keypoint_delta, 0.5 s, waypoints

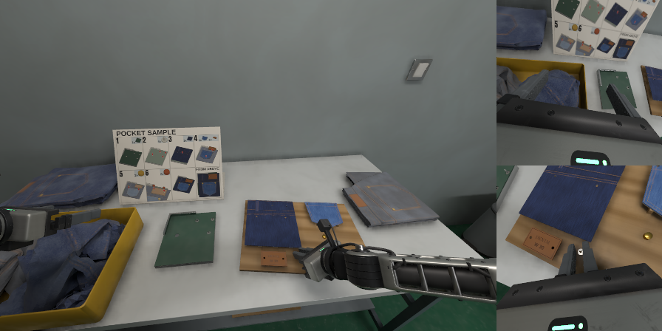R 155 533 310, -36 73 57, 85 0 53, 14. L -416 335 295, 7 61 79, 100 0 -8, 110. Base. Camera 1361, 0 57 82, 100 0 0

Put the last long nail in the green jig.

R498486499505498506493498499 L500500500 B500500500
